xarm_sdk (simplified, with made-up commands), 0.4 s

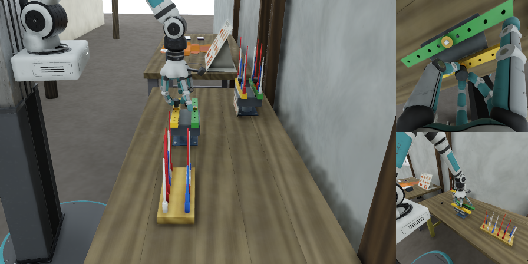R 488 -121 155, 0 0 -100, -100 -3 0, 25, tips 0 -20 147, 102 -33 138, 11 17 147, -13 16 146, -94 -30 143. Base. Camera 361 -1269 561, 16 89 -42, 98 -17 2
arm.set_servo_cartesian([488.4, -121.5, 154.7, 179.7, -0.1, -88.4])
arm.set_gripper_position(134)
arm.move_thumb(0.0, -20.3, 146.6)
arm.move_index(102.3, -33.3, 138.3)
arm.move_middle(11.5, 16.5, 146.6)
arm.move_ring(-12.8, 16.4, 146.4)
arm.move_little(-93.9, -30.4, 142.6)
base.move(0.0, 0.0, 0.0)

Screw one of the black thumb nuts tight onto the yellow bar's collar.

arm.set_servo_cartesian([488.1, -121.0, 154.3, 180.0, 0.3, -45.6])
arm.set_gripper_position(159)
arm.move_thumb(0.0, -23.5, 146.8)
arm.move_index(103.3, -33.4, 137.8)
arm.move_middle(13.7, 18.3, 146.7)
arm.move_ring(-14.2, 19.2, 146.5)
arm.move_little(-93.6, -30.3, 142.8)
